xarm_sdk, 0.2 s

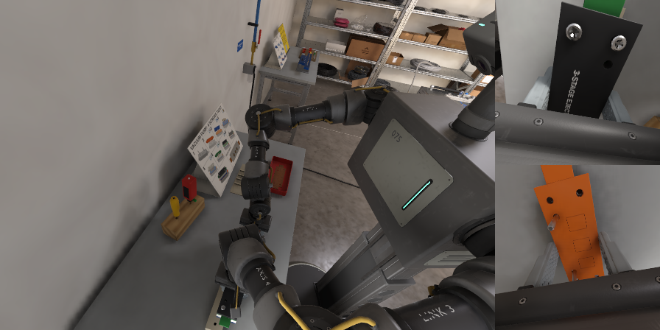R 424 -91 56, 0 0 -100, -94 33 0, 55. L 504 142 137, 0 0 -100, 95 -32 0, 56. Base. Camera 558 360 862, -11 -72 -68, -99 5 11
right.set_servo_cartesian([424.3, -90.7, 56.1, 179.8, 0.0, -109.1])
right.set_gripper_position(423)
left.set_servo_cartesian([504.0, 141.8, 136.7, -179.9, -0.2, 71.1])
left.set_gripper_position(432)
base.move(0.0, 0.0, 0.0)

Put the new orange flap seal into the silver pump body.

right.set_servo_cartesian([422.9, -91.0, 47.5, 179.8, 0.1, -109.0])
right.set_gripper_position(539)
left.set_servo_cartesian([503.4, 141.6, 139.2, -179.9, -0.2, 71.1])
left.set_gripper_position(355)
base.move(0.2, 0.0, 0.0)
